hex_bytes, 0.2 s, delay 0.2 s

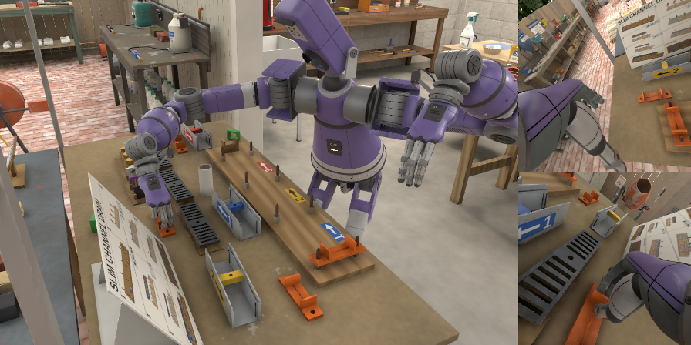R -277 694 1003, 0 100 0, 46 0 -89, 20, tips 15 29 124, 23 64 126, 6 64 125, -10 41 66. L 327 410 785, 0 100 0, 63 0 78, 96, tips 15 12 123, 21 -106 124, 4 -106 125, -13 -107 122. Base. Camera 728, 0 47 88, 100 0 0

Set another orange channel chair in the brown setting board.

800800800800800800E7D8008008008017F38018007F4801800800800800800800800800800000800800800800800800800800800800800800800800800
